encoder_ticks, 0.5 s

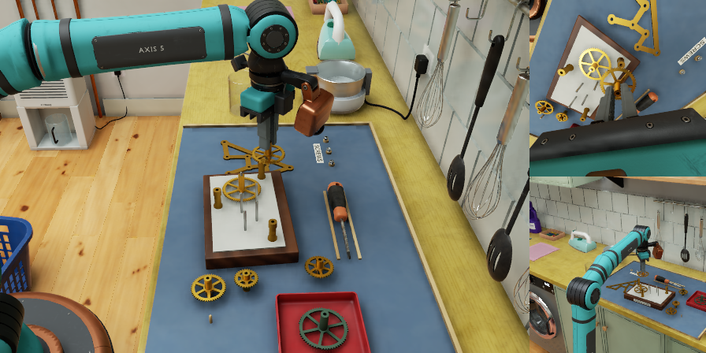R joints -10 4 84 0 91 48, 693 109 155, 0 1 -100, 61 79 1, 12. Camera 654 -714 694, 3 79 -61, 100 -4 1
1939,2099,3001,2053,3089,2588,12

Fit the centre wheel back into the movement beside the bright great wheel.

1993,2065,3053,2049,3072,2535,9
